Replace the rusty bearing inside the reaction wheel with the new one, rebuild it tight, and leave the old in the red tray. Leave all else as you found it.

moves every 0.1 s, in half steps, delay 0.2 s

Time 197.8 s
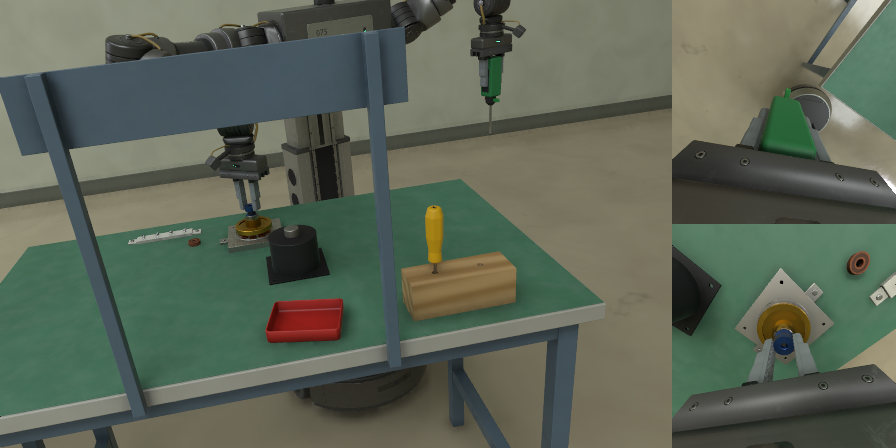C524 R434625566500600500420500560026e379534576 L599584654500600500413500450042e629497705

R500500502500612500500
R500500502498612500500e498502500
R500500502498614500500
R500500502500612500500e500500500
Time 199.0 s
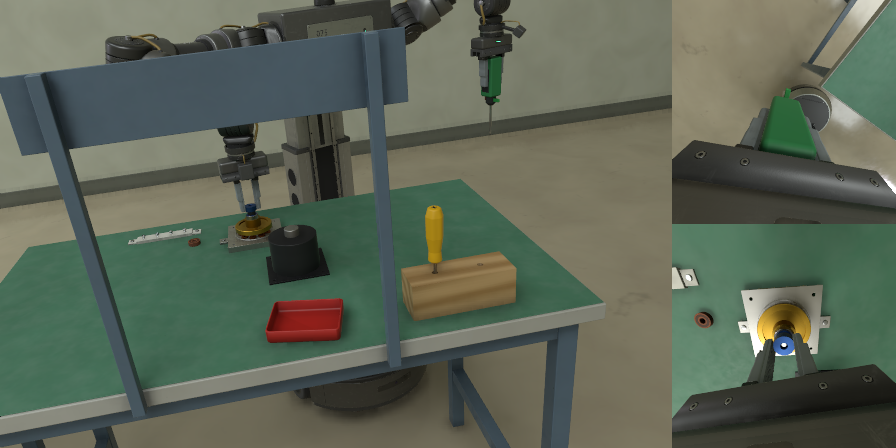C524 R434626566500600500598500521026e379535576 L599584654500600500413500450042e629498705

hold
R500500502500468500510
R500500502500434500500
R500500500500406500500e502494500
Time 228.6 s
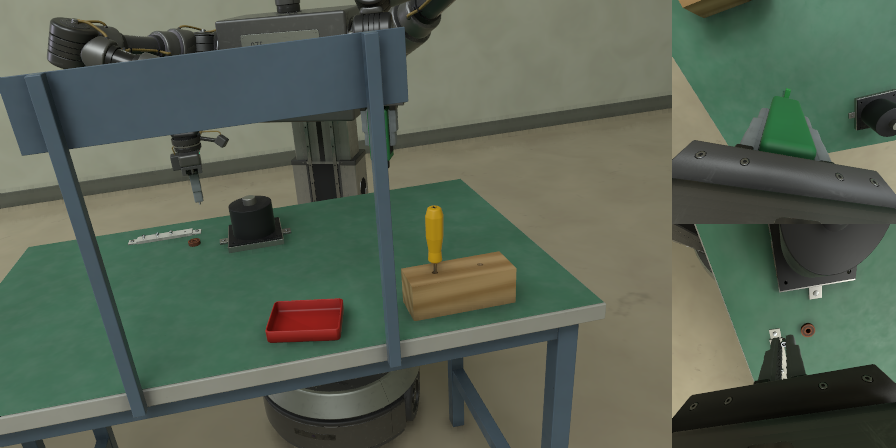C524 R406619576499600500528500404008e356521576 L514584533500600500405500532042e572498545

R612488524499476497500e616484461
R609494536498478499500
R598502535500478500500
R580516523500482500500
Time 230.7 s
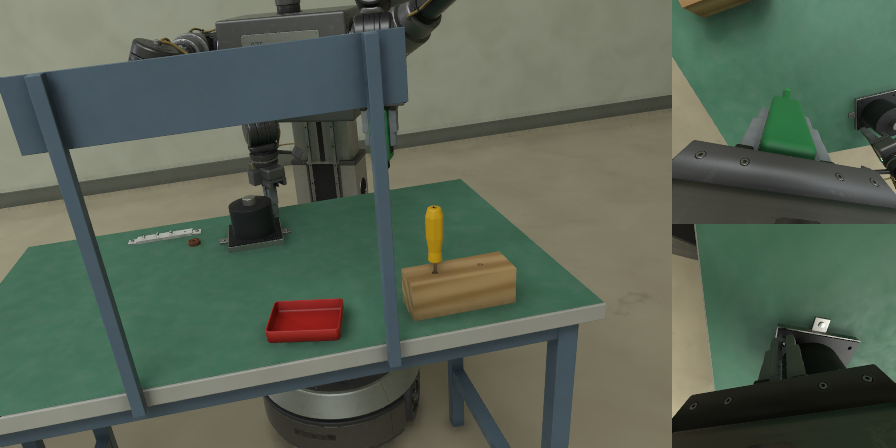C524 R444636581500600500555500416008e395537562 L514584533500600500405500532042e572498545

R500508500
R500506500
R500508500
R499506502
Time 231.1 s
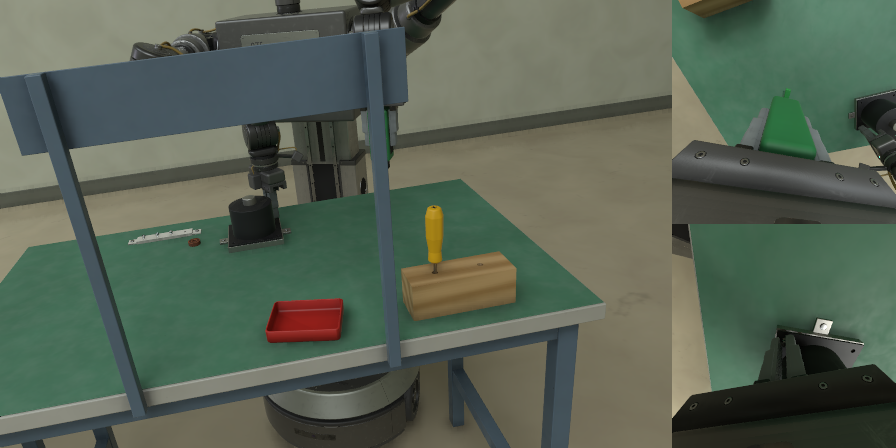C524 R444639581500600500555500416008e395539561 L514584533500600500405500532042e572498545

hold
hold
R499502502500500500510
hold
hold
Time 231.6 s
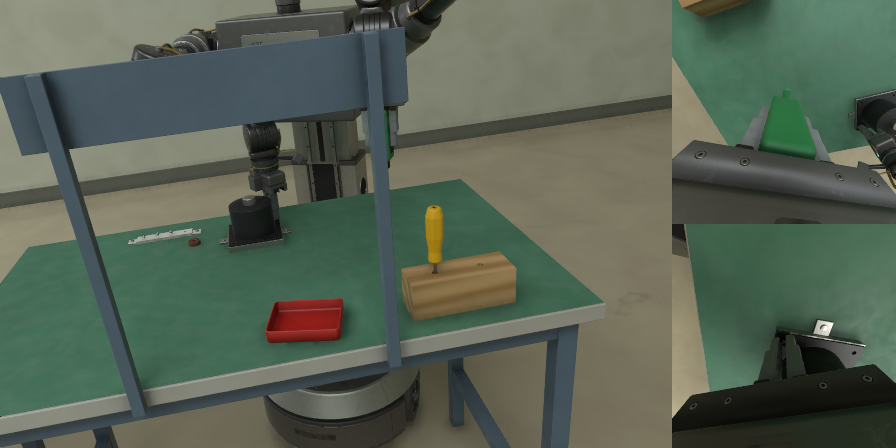C524 R444639581500600500555500416008e395540561 L514584533500600500405500532042e572498545

hold
R500488500
R500468500
R500440500e501440506
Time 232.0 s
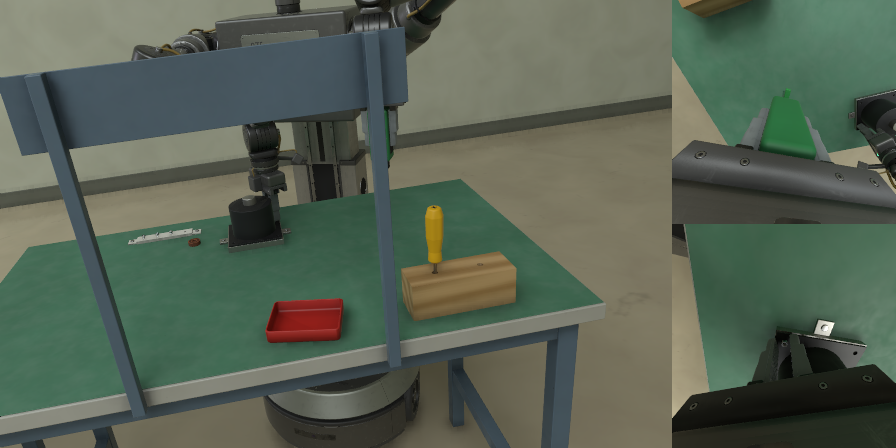C524 R444640581500600500555500416018e395539561 L513584533500600500405500532042e572498545

R499412502
R494406501500502500503
R487424502500506500500
R463452499500512500500
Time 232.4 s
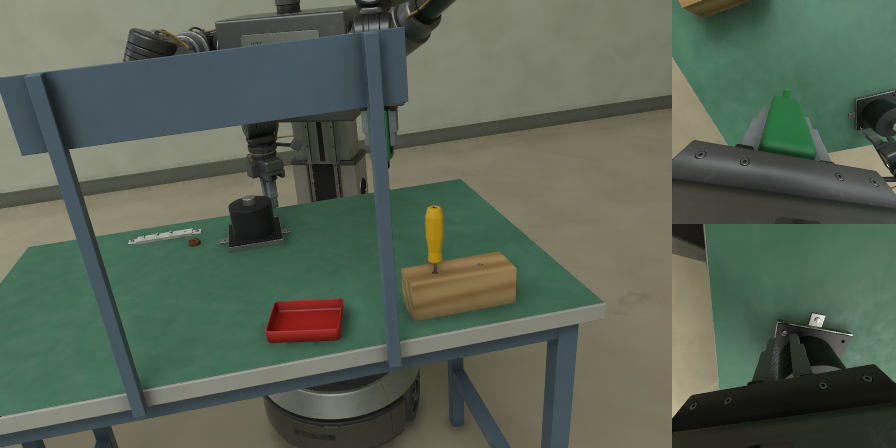C524 R444625581500600500555500416018e394524563 L514584533500600500405500532042e572498545

R427476497500520500500
R396494497500526500500
R383504499500530500500
R383510499500530500500e381504542
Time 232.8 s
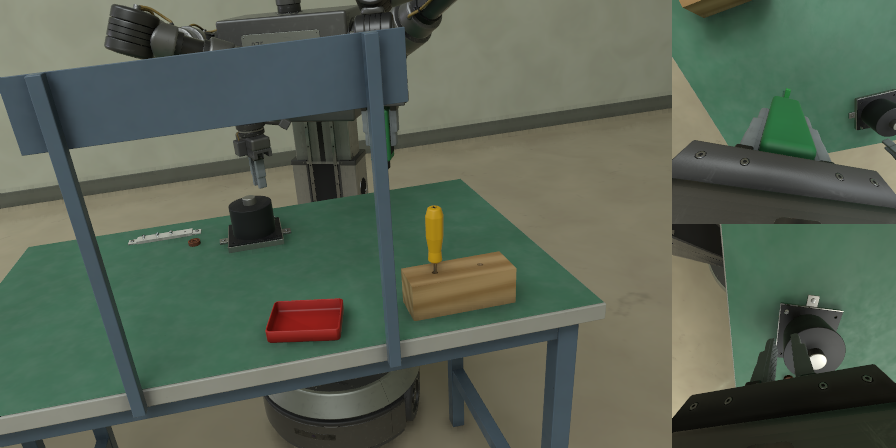C524 R434616581500600499545499411021e378519567 L514584533500600500405500532042e572498545

R383514499502530501500
R386518498502530501500
R386522498500530500500
R387530497500532500500
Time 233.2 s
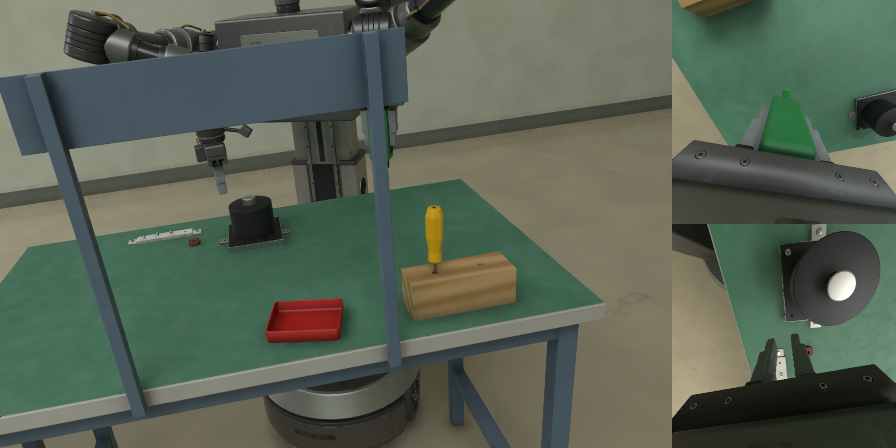C524 R409619580500600500525500403021e353521578 L513584533500600500405500532042e572498545

R392540497499530502500e406534574
R405558498499530502500e426544563
R426576499499530502500
R451580500500524500500
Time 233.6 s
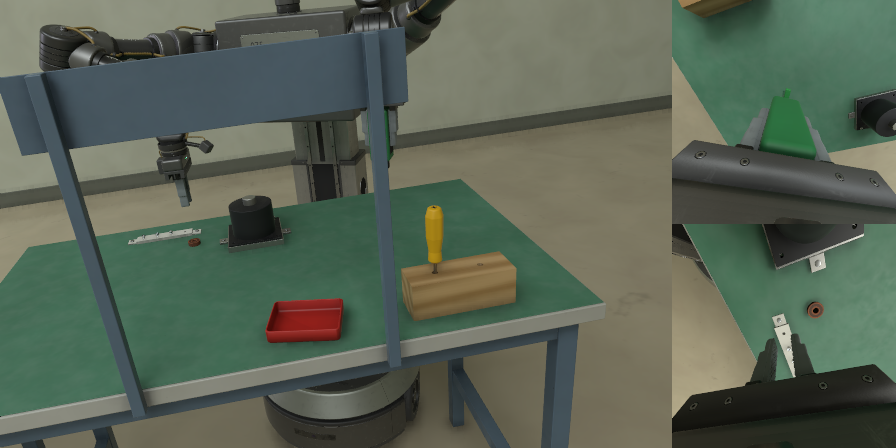C524 R386626580500600500503500400021e332529593 L513584533500600500405500532042e572498545

R477566500500512500500
R496540500499504502500
hold
R503502499
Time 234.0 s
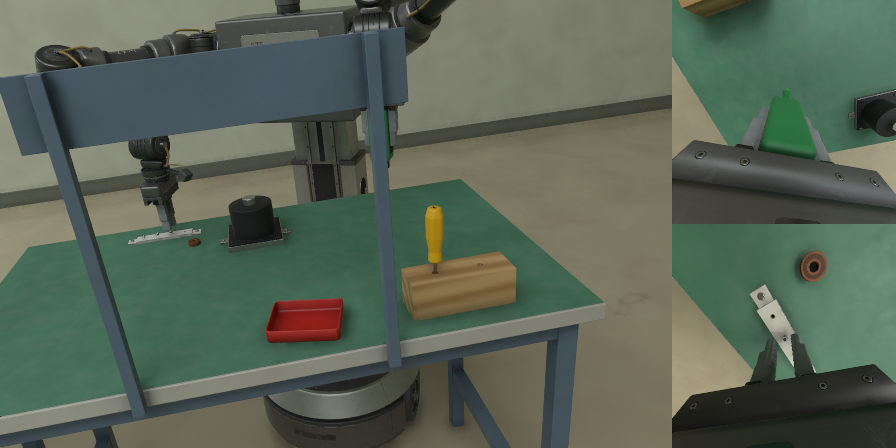C524 R377641580500600500489500401021e328541597 L513584533500600500405500532042e572498545

hold
hold
R499500502500500500479
hold
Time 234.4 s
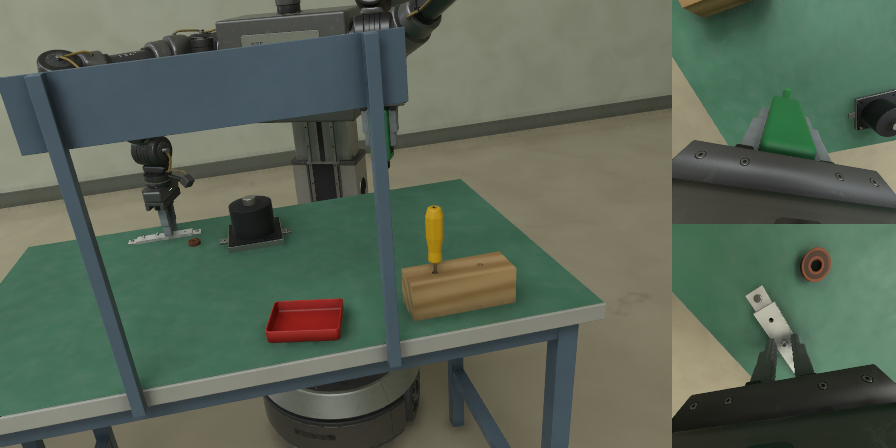C524 R378642580500600500489500401021e329541596 L514584533500600500405500532042e572498545

hold
hold
R500486500
R500462500
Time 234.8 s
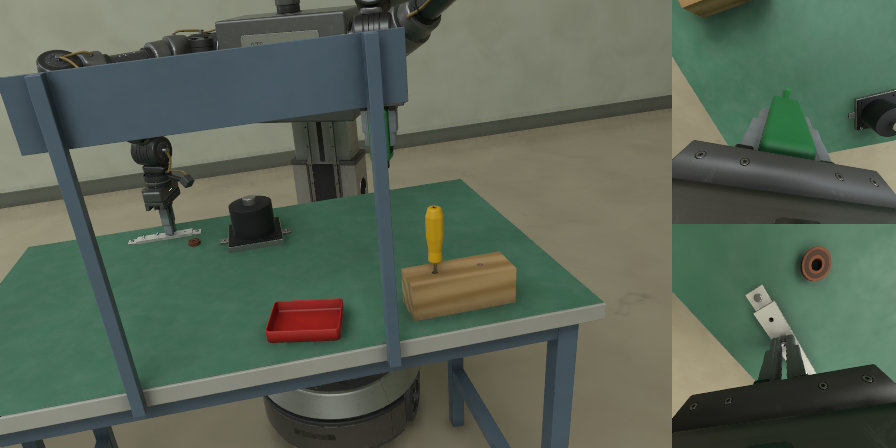C524 R378642580500600500489500401008e329541596 L513584533500600500405500532042e572498545

R509438496500504500500
R528424493501514498500e516434489
R550422484500520500500
R573432477500522500500
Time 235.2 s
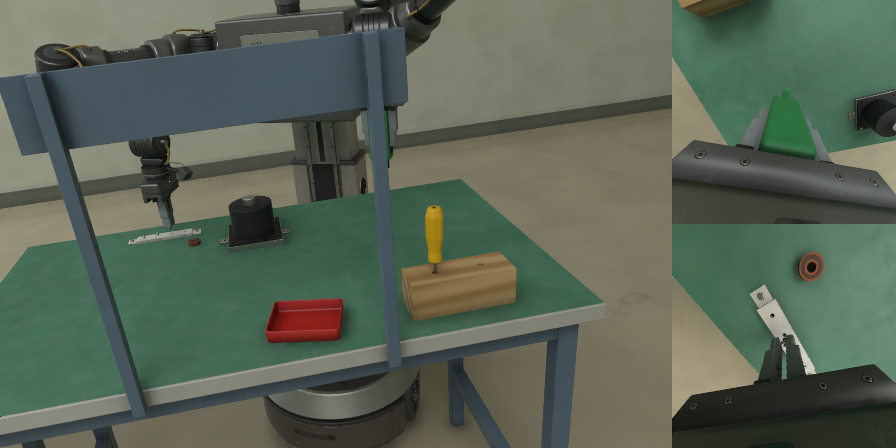C524 R379633579500600499486499401008e330532596 L513584533500600500405500532042e572498545

R588450472502522501500
R595460467500524500500
R595468467500524500500
R597472468501524498500e589474447
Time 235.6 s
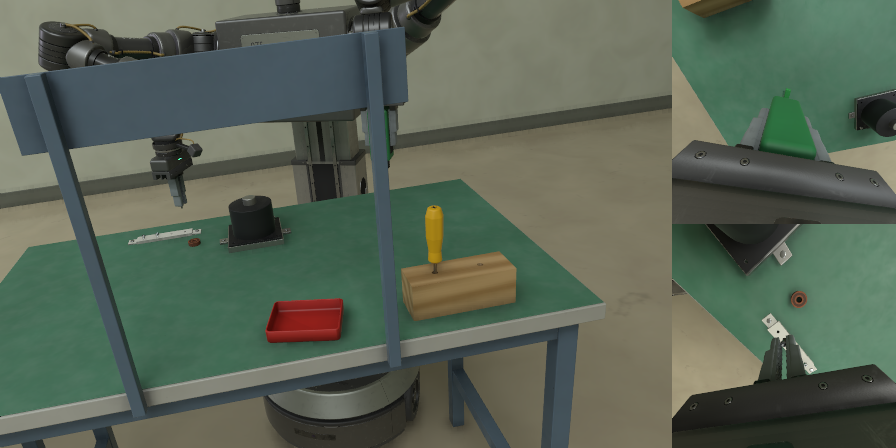C524 R394620574499600500470500404008e344522584 L514584533500600500405500532042e572498545

R599478469501522498500e593478451
R600480467498522499500
R600484467498524499500
R600486467500524500500
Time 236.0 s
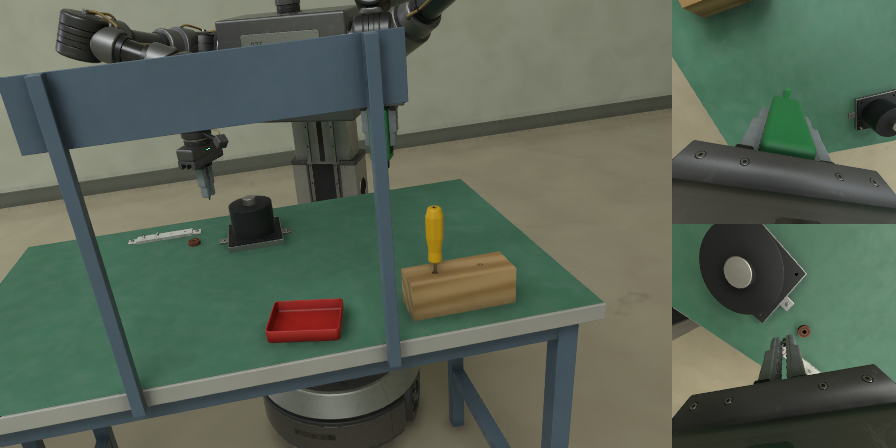C524 R415615567500600500455500411008e364517573 L513584533500600500405500532042e572498545

R603494467500522500500
R601502466498522499500
R589518470498522499500
R566538480498520499500
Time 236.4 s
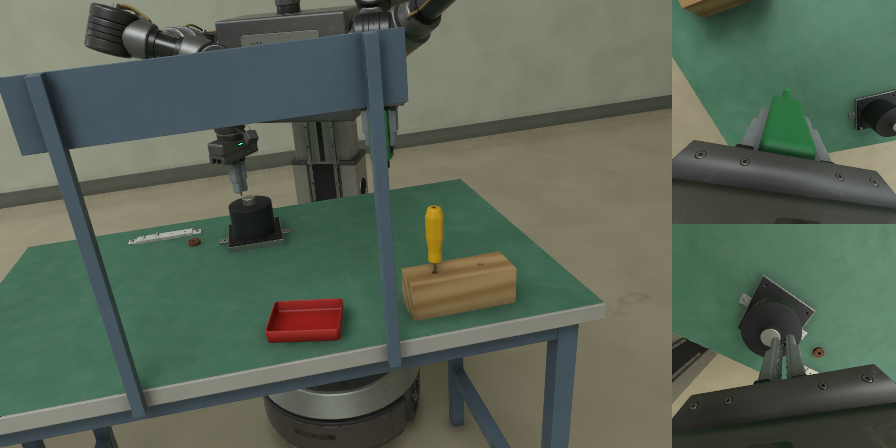C524 R436612560500600500440500420008e384518566 L513584533500600500405500532042e572498545

R538562488498514499500
R515584495e523562486
R501586498e513560489
R497570501e509550494
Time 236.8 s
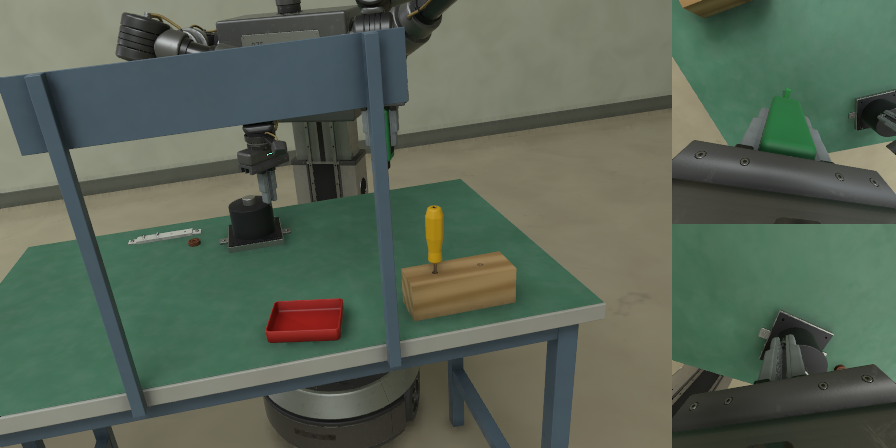C524 R449622556500600500431500428008e395528563 L514584533500600500405500532042e572498545

R499544502
hold
hold
hold
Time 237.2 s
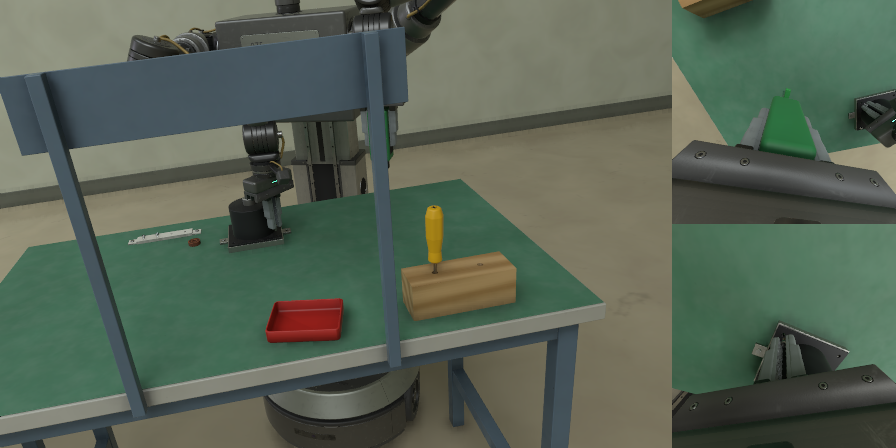C524 R449635556500600500431500428008e396536562 L513584533500600500405500532042e572498545

hold
hold
R500506500
R500512500
R499514502
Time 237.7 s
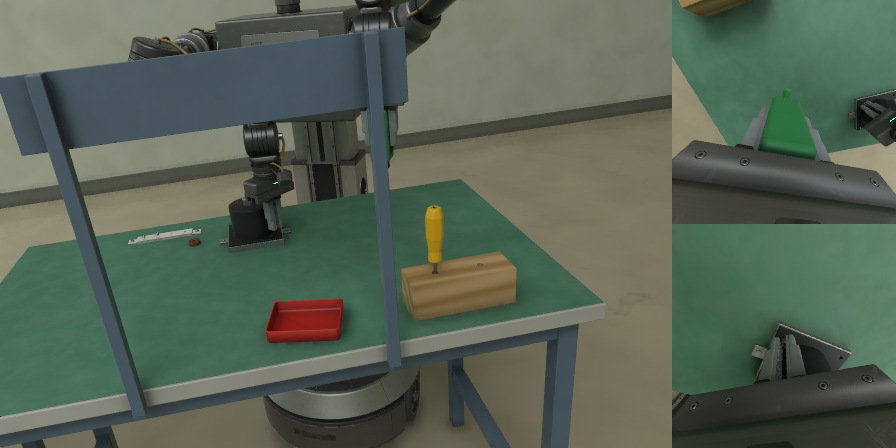C524 R449635555500600499431500428008e396536562 L513584533500600500405500532042e572498545

R499512502
R499508502
R500506500
R500506500
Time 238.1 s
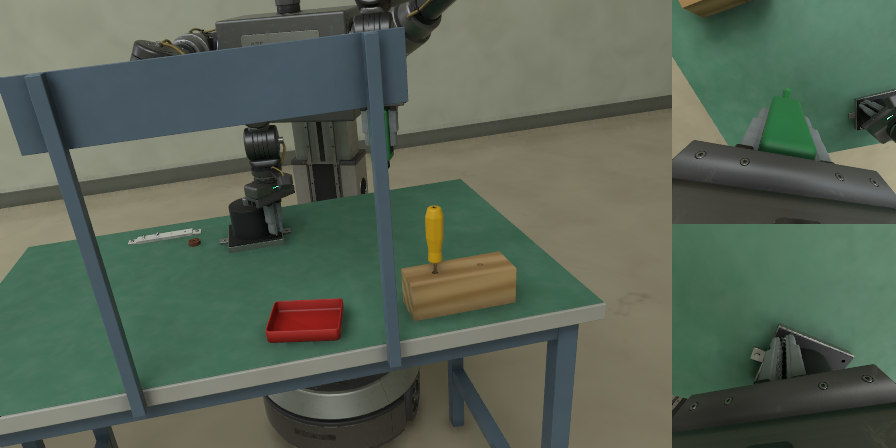C524 R449638556500600500431500428008e396538561 L513584533500600500405500532042e572498545

R502508501
hold
R499502502
hold
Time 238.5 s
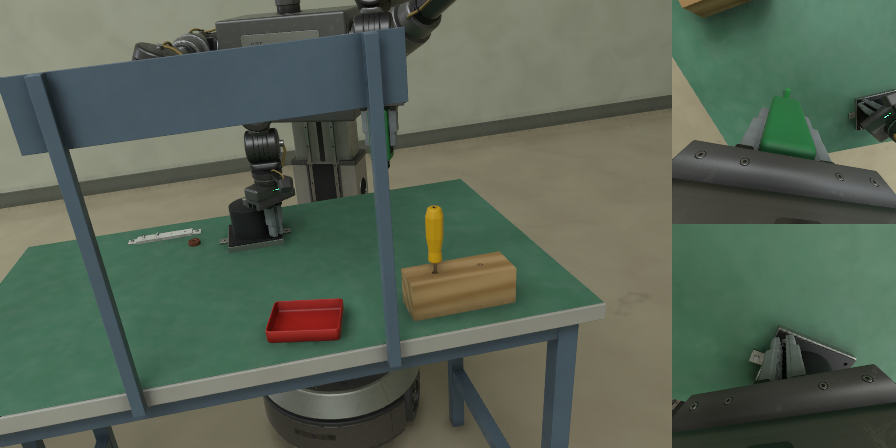C524 R449639555500600500431500428008e397539561 L513584533500600500405500532042e572498545

hold
hold
hold
hold
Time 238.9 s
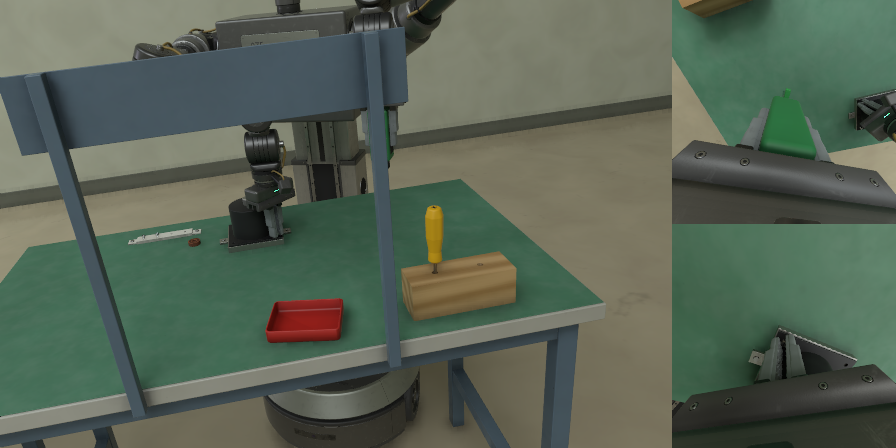C524 R449640555500600499431500428008e396539561 L514584533500600500405500532042e572498545

R498500503
hold
hold
R499500502502500501510
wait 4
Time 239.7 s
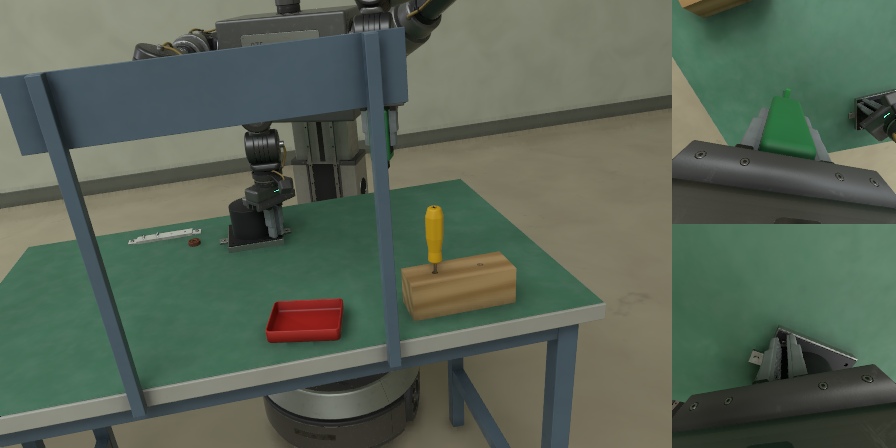C524 R449640556500600500431500428018e397539561 L514584533500600500405500532042e572498545

hold
R499490502
R499472502
R499444502
R500418500
R497406501500502500503
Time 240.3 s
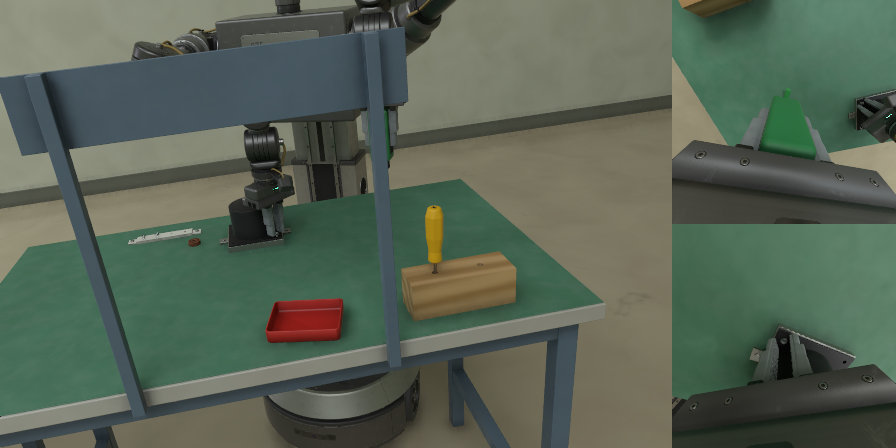C524 R448636556500600500431500428018e396535562 L513584533500600500405500532042e572498545

R491412504500506500500
R470430510501510498500
R436452517501516498500e432460519
R410474525500520500500e411474523
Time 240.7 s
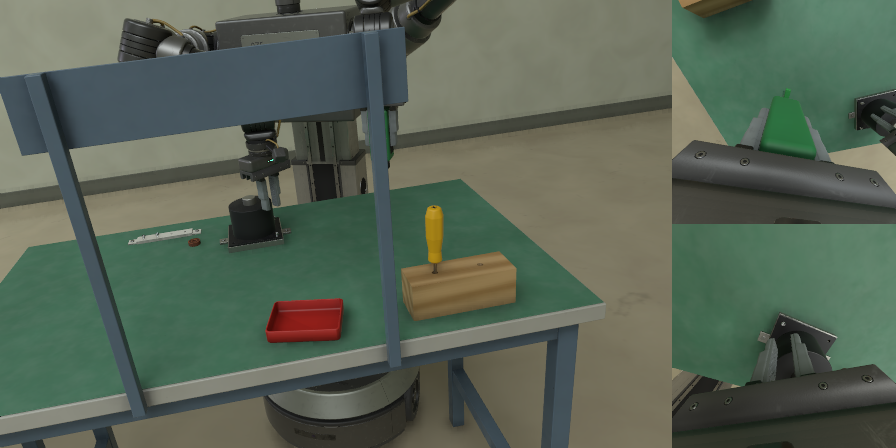C524 R447617556500600499429500430021e390522564 L514584533500600500405500532042e572498545

R396490528500522500500e403488528
R395504530502524501500e400500530
R395510530502524501500e401506535
R397516531502522501500e402508541
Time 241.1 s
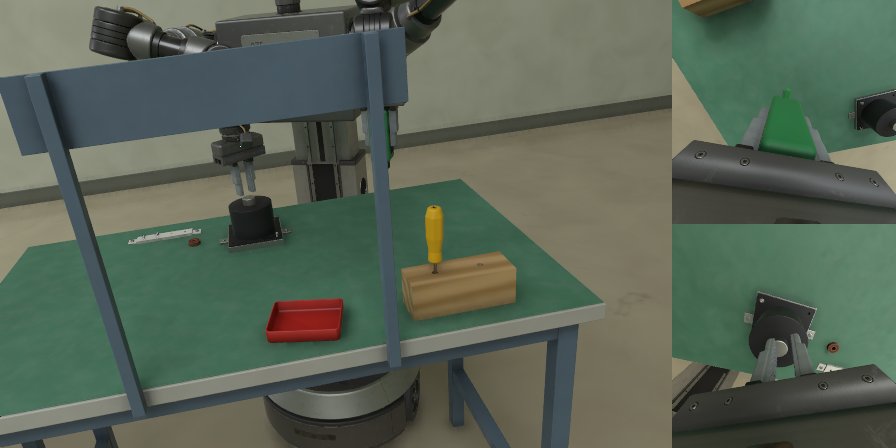C524 R429613561501600499419500441021e371519570 L513584533500600500405500532042e572498545

R400518530500522500500e406514546
R397520531500524500500e407516553
R395522530500524500500
R398526529500522500500
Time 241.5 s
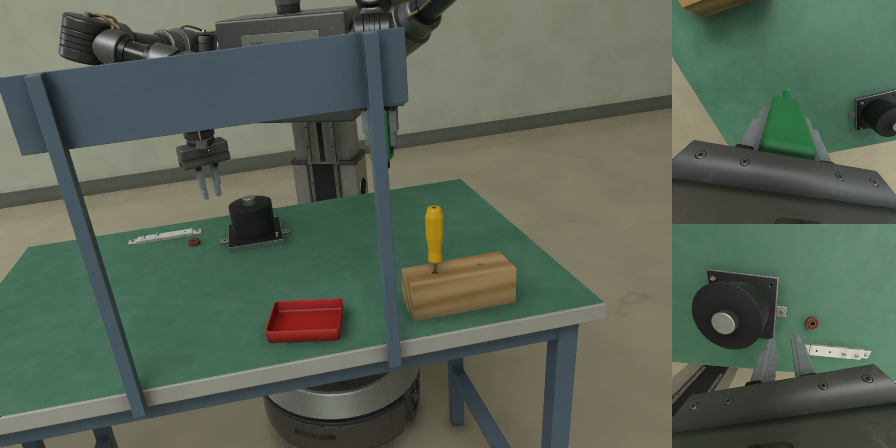C524 R404617568501600500409500458021e350521580 L514584533500600500405500532042e572498545

R401530528502522501500
R402540529502524501500
R404548526499524502500
R417560524499522502500
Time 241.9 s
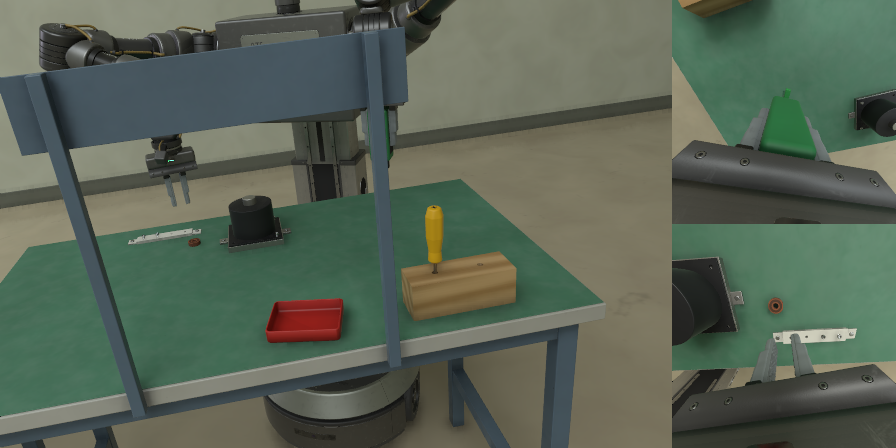C524 R386622573501600500404501471021e332528594 L513584533500600500405500532042e572498545

R437572518500522500500e461550544
R460572511500516500500e483544520
R481558505499508502500e494542506
R497534501e499530497
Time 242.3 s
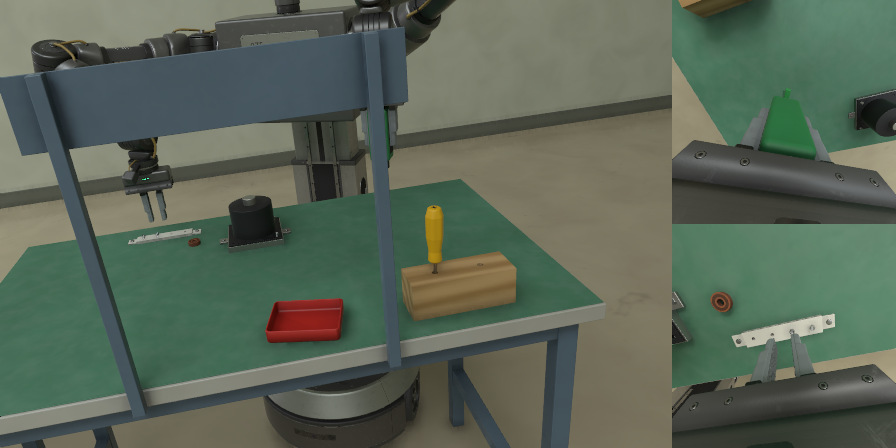C524 R370636578501600500401501488021e323538604 L513584533500600500405500532042e572498545

R502514501e502512497
R502502501500500500500
R501500503
hold
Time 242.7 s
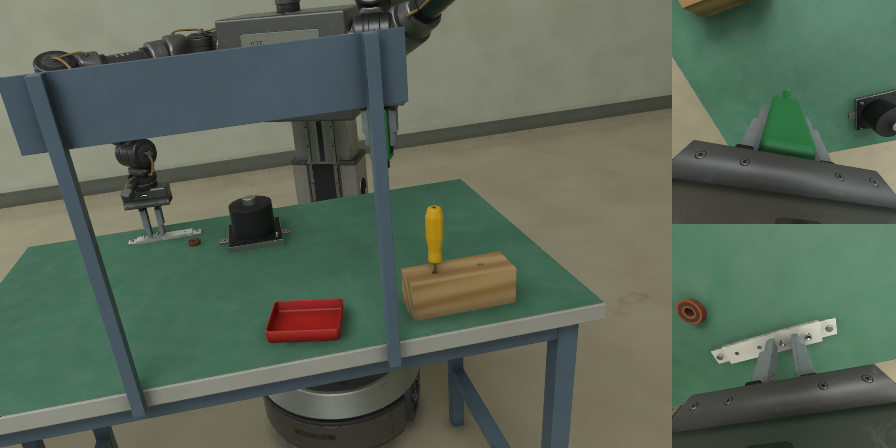C524 R369642578500600500401500489021e323542604 L514584533500600500405500532042e572498545

hold
R500500500500500500479
hold
hold
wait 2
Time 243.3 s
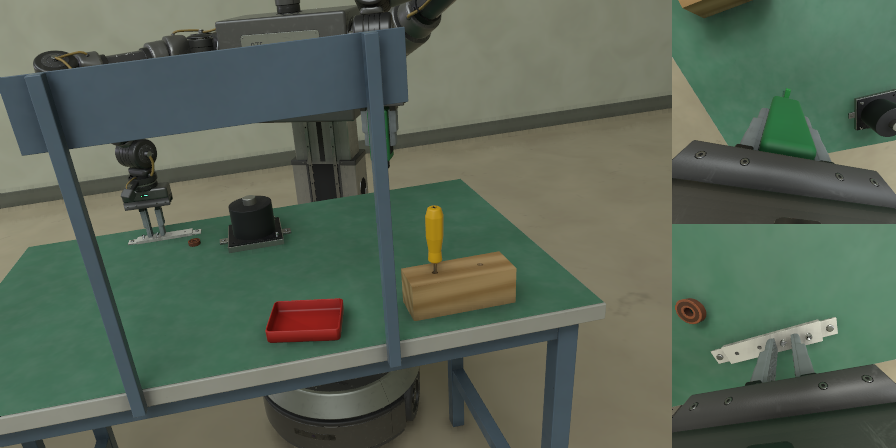C524 R369642578500600500401500489013e323542604 L513584533500600500405500532042e572498545

hold
R500496500
R500476500
R503456499500502500500
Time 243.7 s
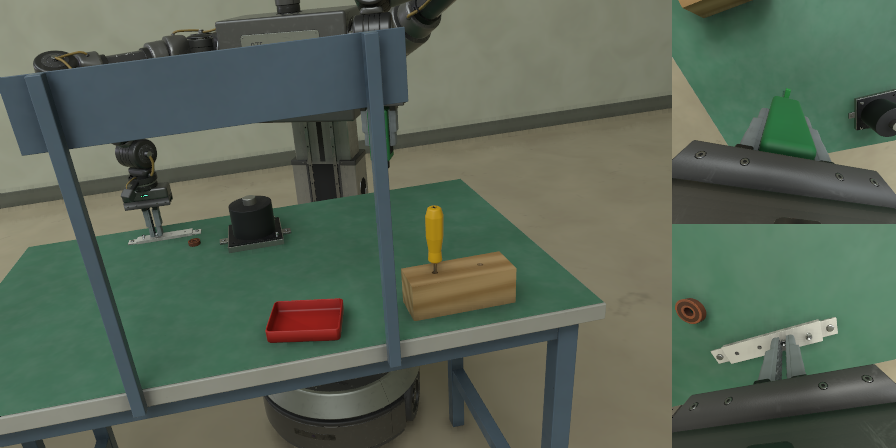C524 R369642578500600500401500489008e323541604 L513584533500600500405500532042e572498545

R516448489500510500500
R535452477500518500500
R560466459500524500500
R579482448500530500500
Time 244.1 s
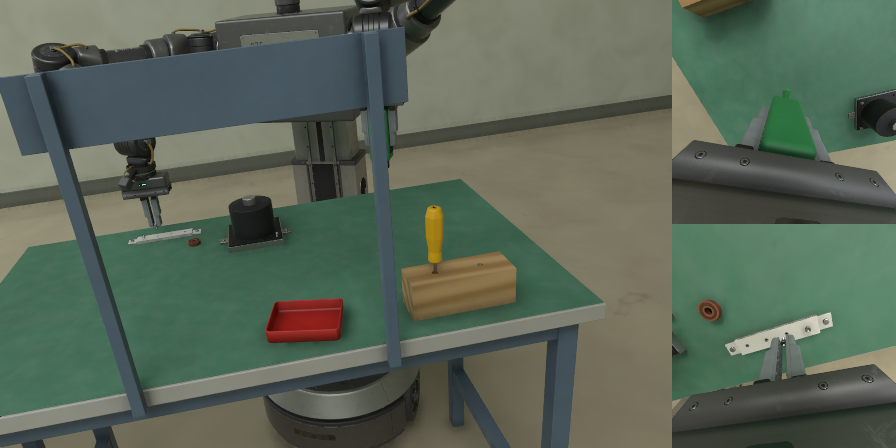C524 R372632576500600500400500496008e325535602 L513584533500600500405500532042e572498545

R590494440500534500500e581494414
R593500440500534500500e582498419
R592502442500532500500e582504428
R591506443498532499500e584512436
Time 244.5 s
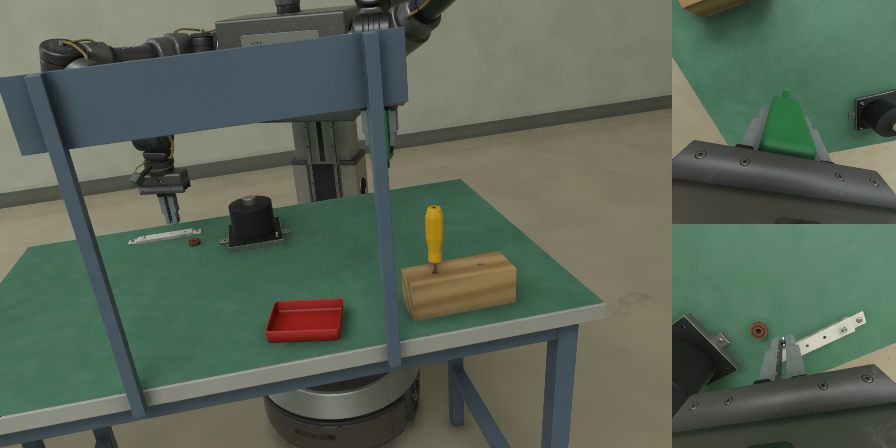C524 R390630564500600500402500519008e340533585 L513584533500600500405500532042e572498545

R589506442498532499500e584514443
R589506442500532500500e586514447
R582506447500530500500e581512456
R570506458498526499500
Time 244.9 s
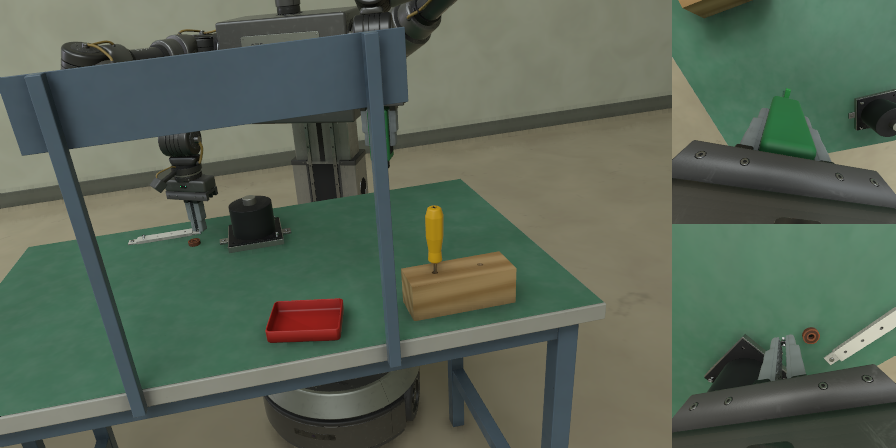C524 R409631552500600500409500541008e358536572 L513584533500600500405500532042e572498545

R553504490498516499500
R538502519
R524512529
R517520527
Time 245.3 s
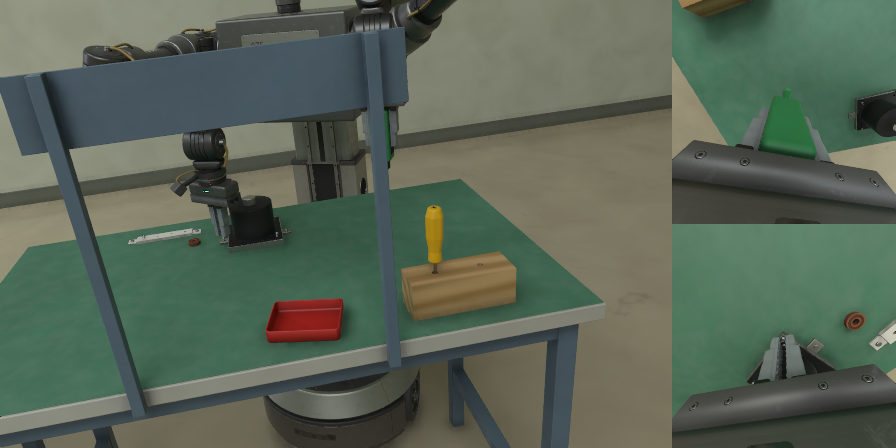C524 R421632548500600500415500552008e369538567 L514584533500600500405500532042e572498545

R508516514
hold
R500502500
R499500502
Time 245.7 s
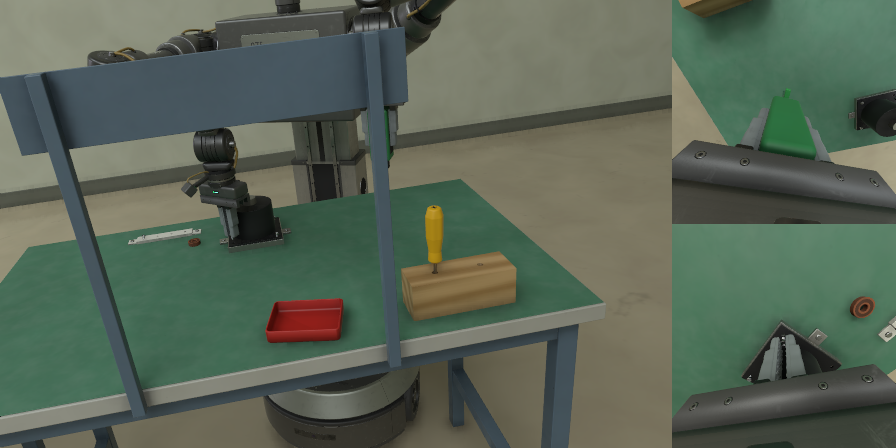C524 R423635551500600500415500552008e370541567 L514584533500600500405500532042e572498545

R499500502
R499504502500502500500
R498510499
R498512499500500500500
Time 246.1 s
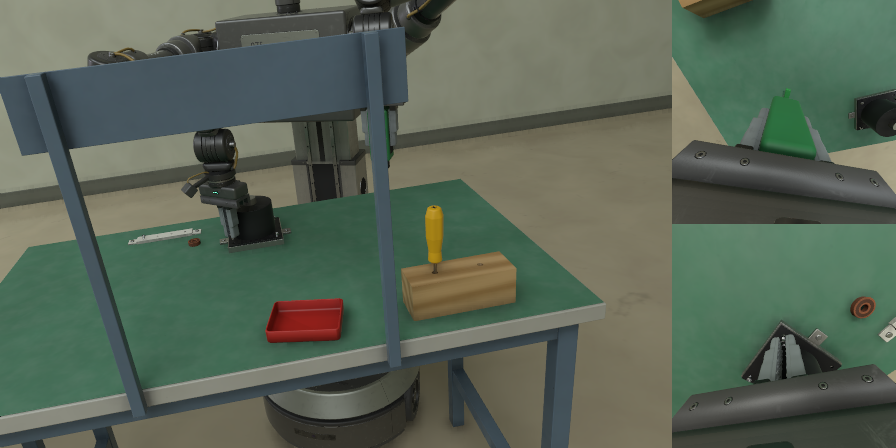C524 R423636552500600500415500553008e370541567 L513584533500600500405500532042e572498545

R500512500
R501510503
R499508502
R499506502
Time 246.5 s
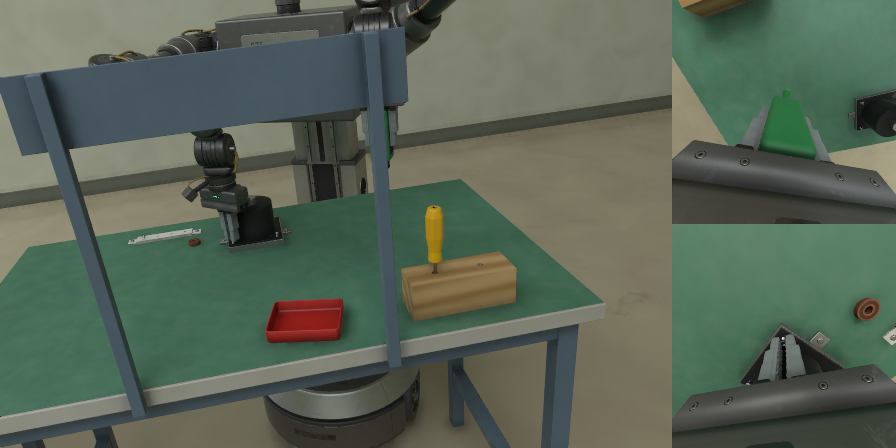C524 R423638551500600500415500553008e370543567 L513584533500600500405500532042e572498545

R499506502
R500504500
hold
hold
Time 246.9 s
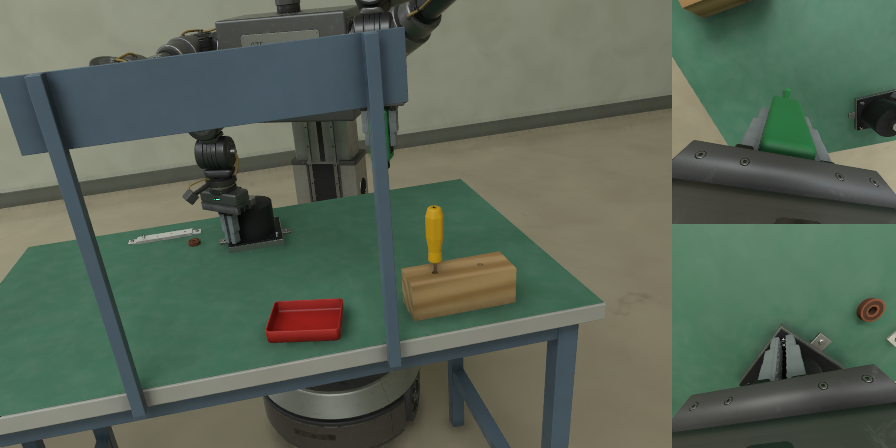C524 R423640551500600500415500553008e370544567 L514584533500600500405500532042e572498545

R499500502500500500510
hold
hold
hold
hold
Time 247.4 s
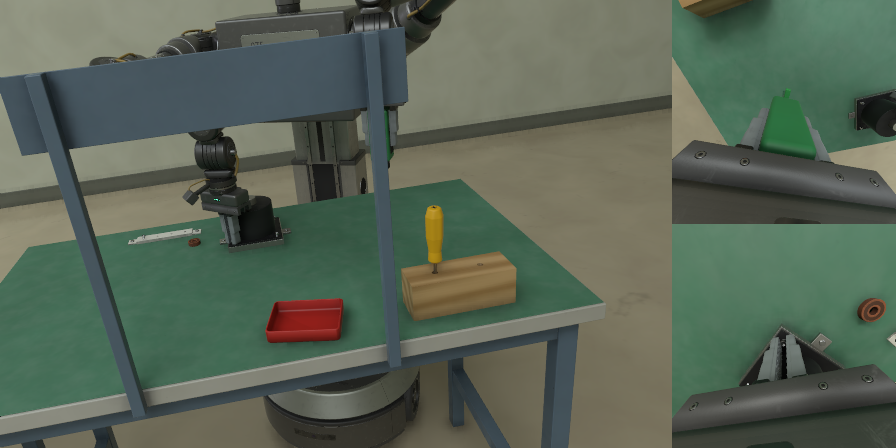C524 R423640551500600500415500553018e370544567 L514584533500600500405500532042e572498545

hold
R500490500
R498472499
R490462489
R480466476
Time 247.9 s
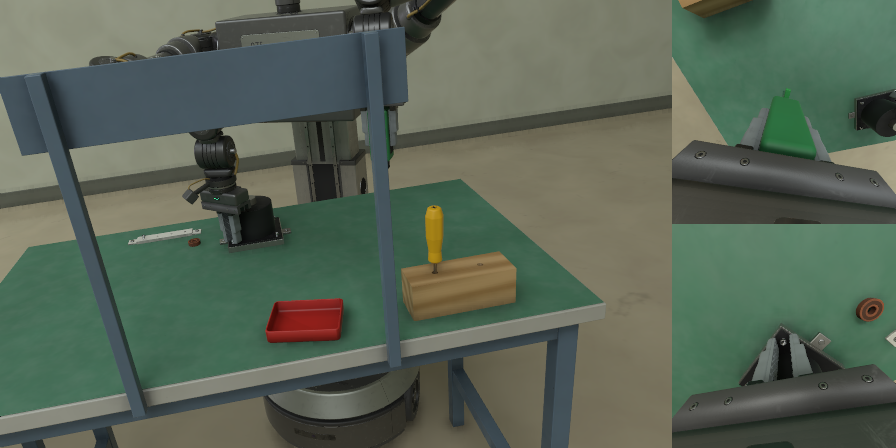C524 R423637551500600500415500553018e370542567 L513584533500600500405500532042e572498545

R470478472500502500503
R466490484500506500500
R452496506500512500500
R430496530500520500500e436494531
